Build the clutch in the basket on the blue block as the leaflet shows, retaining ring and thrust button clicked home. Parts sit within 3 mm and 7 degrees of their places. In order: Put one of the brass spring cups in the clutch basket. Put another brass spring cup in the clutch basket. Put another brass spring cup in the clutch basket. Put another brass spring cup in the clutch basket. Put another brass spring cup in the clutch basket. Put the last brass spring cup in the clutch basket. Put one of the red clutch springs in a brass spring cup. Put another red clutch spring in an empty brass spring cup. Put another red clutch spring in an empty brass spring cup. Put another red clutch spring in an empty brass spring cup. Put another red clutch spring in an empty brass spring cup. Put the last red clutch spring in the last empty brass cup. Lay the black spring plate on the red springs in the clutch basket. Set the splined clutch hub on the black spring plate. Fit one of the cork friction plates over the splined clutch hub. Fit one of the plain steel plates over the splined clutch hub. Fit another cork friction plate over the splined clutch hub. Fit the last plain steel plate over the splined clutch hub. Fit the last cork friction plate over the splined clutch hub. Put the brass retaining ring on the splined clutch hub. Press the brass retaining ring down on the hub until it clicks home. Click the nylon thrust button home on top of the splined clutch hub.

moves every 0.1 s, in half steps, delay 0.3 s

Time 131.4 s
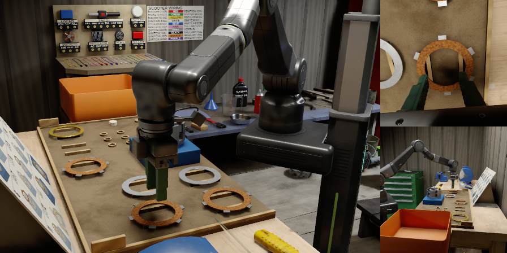C518 R486603446500600500542500409045e538505512

R502518500
R502528500
R502530502
R500528502
R500526502
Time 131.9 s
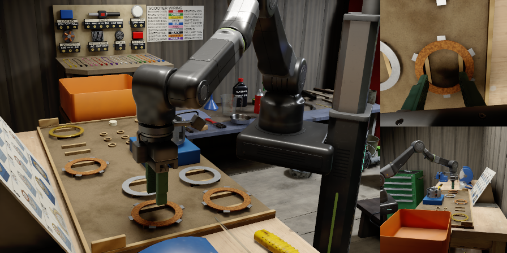C518 R486606445500600500542500409045e538506511

R500520502
R500514502
R500508502498500500512
hold
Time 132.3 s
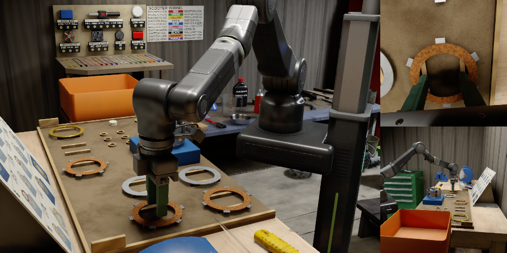C518 R486612445500600500542501409045e537509509

hold
hold
hold
hold
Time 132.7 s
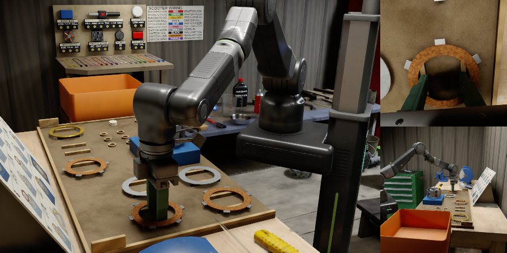C518 R486614445499600500542500409045e537510509

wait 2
R501478506
R501456514
R498438539
R498436566
R500438584
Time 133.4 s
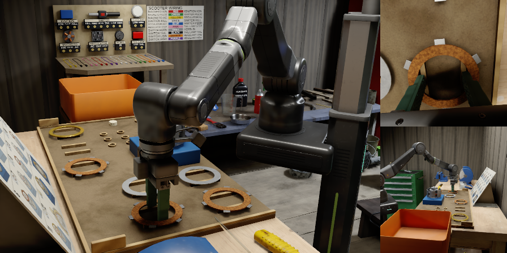C518 R486612445500600500542500409054e537509509

R500444592
R499450598
R499454600
R500460602
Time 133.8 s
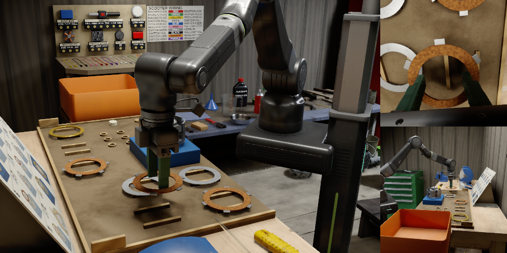C518 R486599457499600499542500409054e540496520

R498464603
R498466603
R498470605
R499474607
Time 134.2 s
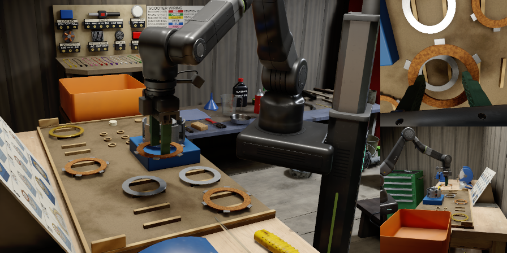C518 R486590479499600499542500409054e542483535

R499478607
R499484607502500500500
R500490604
R500496586
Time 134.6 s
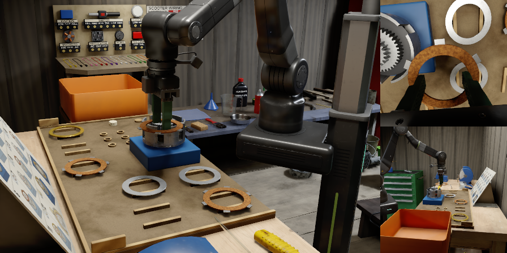C518 R485583501499600499542499409054e546474550

R501500561
R501502531
R501500512
hold
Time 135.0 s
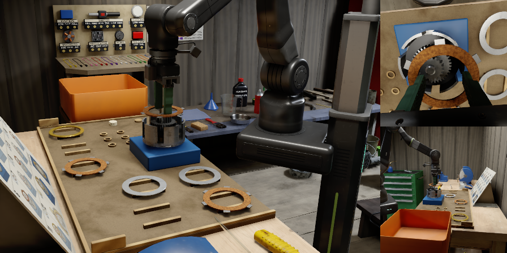C518 R485581522500600499542500409054e549468561

hold
hold
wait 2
R502498500
hold
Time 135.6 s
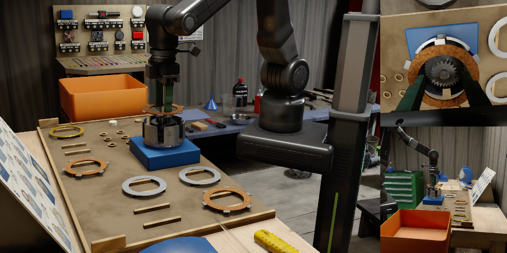C518 R485582526500600500542500409054e550468563

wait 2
R500514502
R500528502
R500530502
R503524503
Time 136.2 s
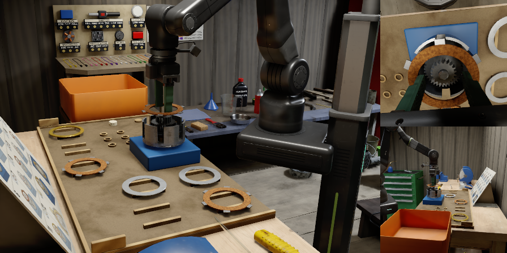C518 R485582526500600500542500409054e550468563

R503520503
R502516502
hold
hold
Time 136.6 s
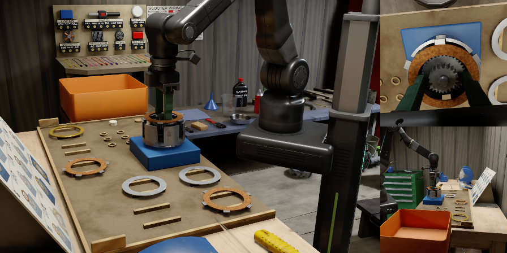C518 R485588526500600500542500409054e547469561

R500498502500502500493
hold
hold
R500498502500498500504
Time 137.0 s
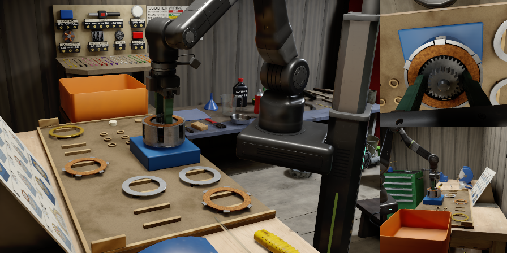C518 R485590526500600500542500409054e546470560

hold
hold
R502500502
hold
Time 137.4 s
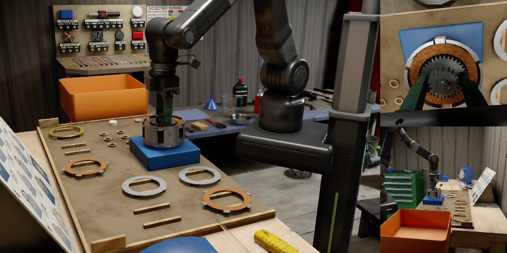C518 R485590526500600500542500409047e546470560

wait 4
R500496502
R500478502
R502458500500500500494
R507450492
R515458482
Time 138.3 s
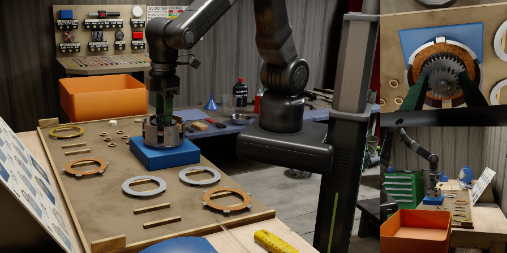C518 R485590526500600500542500409048e546470560

R529478463
R543500444
R550522430
R554538427
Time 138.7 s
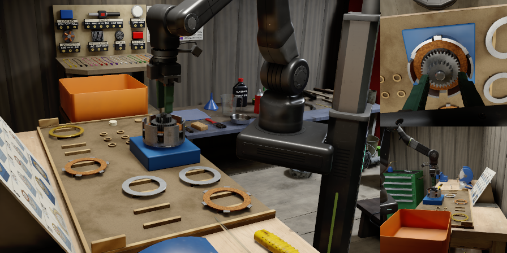C518 R486581524500600500542500409042e551468563

R553550431
R551554434
R546560439
R541564444
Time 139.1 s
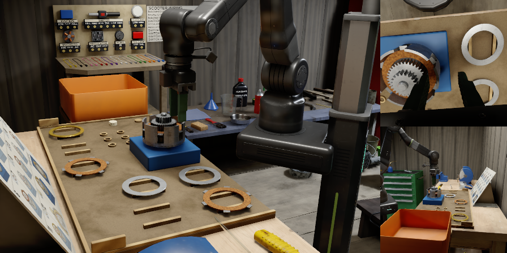C518 R496584510500600501542501409042e553469556

R532556458
R523542473
R512522487
hold
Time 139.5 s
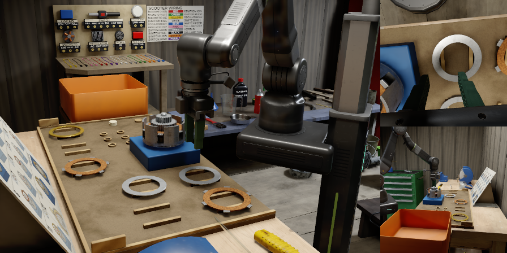C518 R506597496500600501542501409042e552474544

hold
hold
hold
R500512502
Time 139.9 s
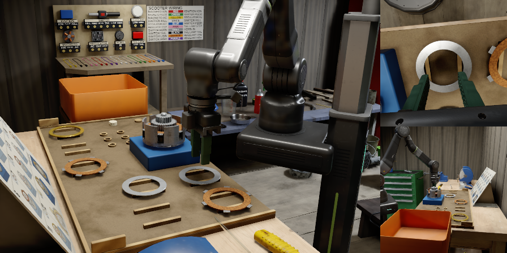C518 R509603492500600501542501409042e552477539

R502526502
R502532502
R500530502
R500526502
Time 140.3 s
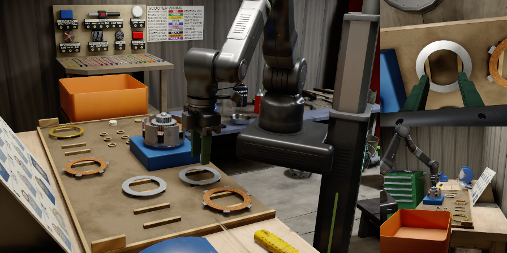C518 R509604492500600500542500409042e552477538

R500522502
R500516502
R498512502498500500510
hold
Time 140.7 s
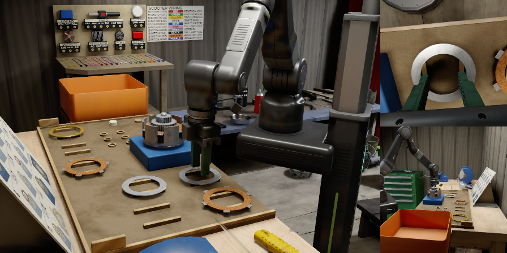C518 R509611492500600501542500409042e550480534

R500500502
R500500502
hold
hold
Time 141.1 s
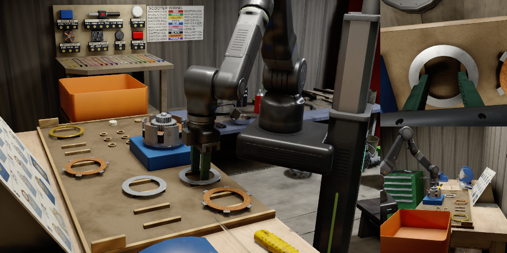C518 R509614492500600500542500409042e549482533

hold
hold
R500474502
R497446507
R490420519
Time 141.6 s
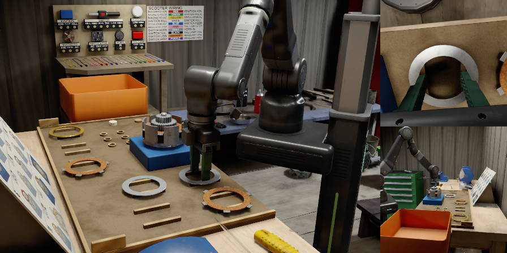C518 R509614492500600500542500409050e549482533

R480406531
R469406546
R458416560
R450430572
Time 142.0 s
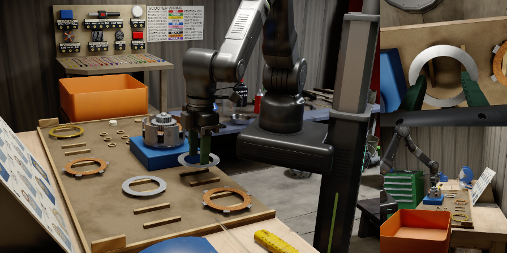C518 R508601494500600500542500409050e552477539

R444444580
R439462587
R439478587
R449496575
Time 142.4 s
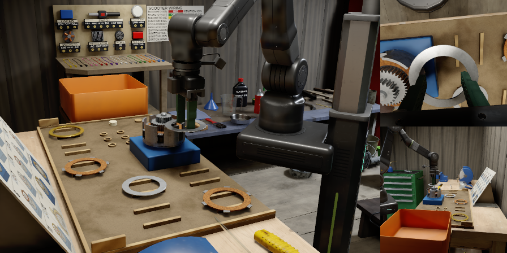C518 R498584507500600499542499409050e554469554

R463508553
R482508529
hold
hold
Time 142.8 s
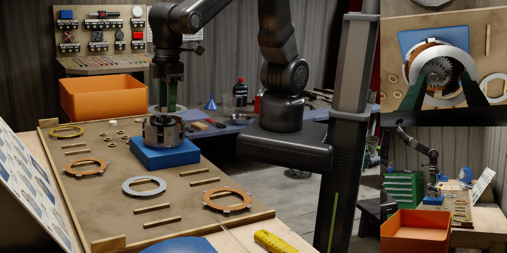C518 R486581524500600499542499409050e551468563

hold
R500500502
R500502502
R500514502502500500500
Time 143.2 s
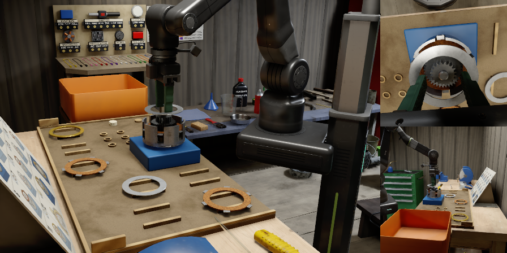C518 R485582526500600500542500409050e550468563

R500526502
R500530502
R500526502
R502520502
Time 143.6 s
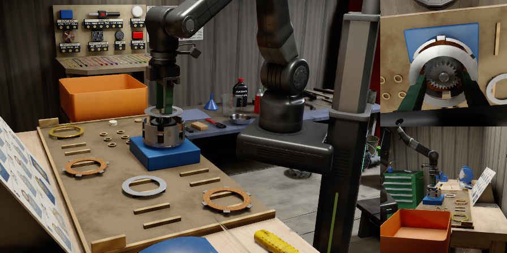C518 R485584526500600501542501409050e549468563

R502514502
hold
hold
R500498502500500498494
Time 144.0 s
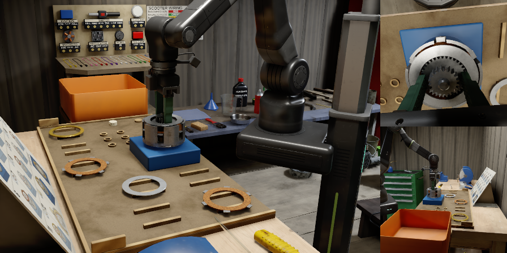C518 R485589526500600501542501409050e546470560

hold
R500498502500500500500
hold
hold
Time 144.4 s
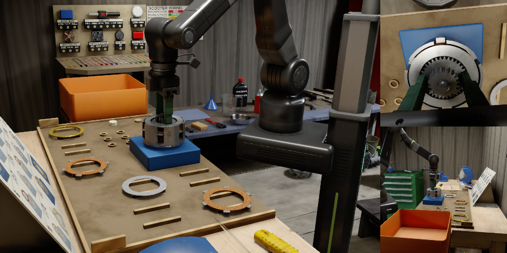C518 R485590526501600501542500409050e546470560

hold
R500478500
R502458500
R508454492
R518468478
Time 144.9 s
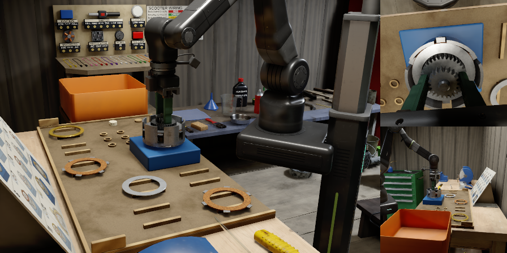C518 R485590526501600501542500409044e546470560

R530488450
R543508427
R551524417
R553530415
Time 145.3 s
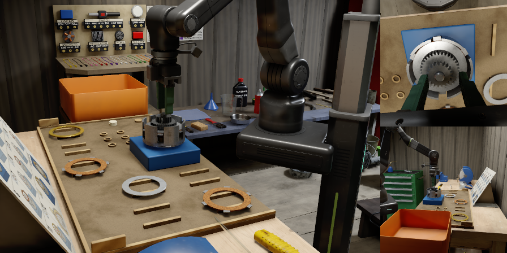C518 R486582524501600501542500409044e550468562

R553536415
R553538415498500500500
R553538415
R553538415
